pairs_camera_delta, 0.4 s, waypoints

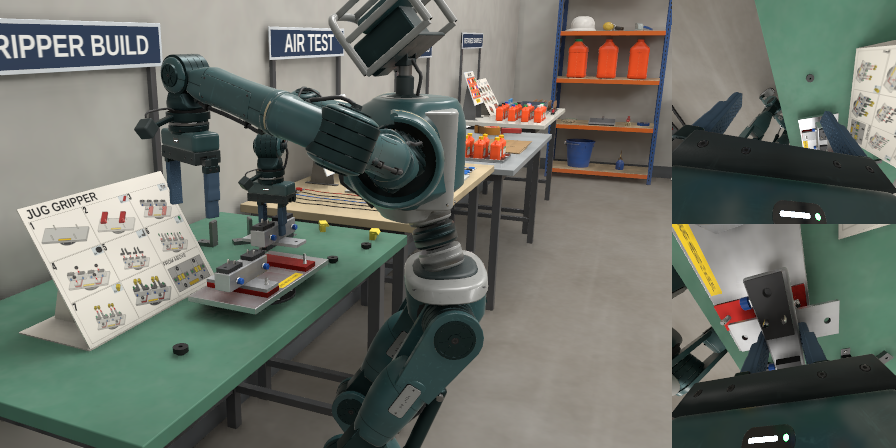R -155 14 1639, 2 96 27, -90 -10 42, 40. L -235 -34 1095, 0 96 27, -65 -21 73, 110. Base. Camera 578, 0 -96 -27

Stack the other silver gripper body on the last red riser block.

R: position x=+14 y=+7 z=-22 grip=-40 | L: position x=+0 y=+0 z=+0
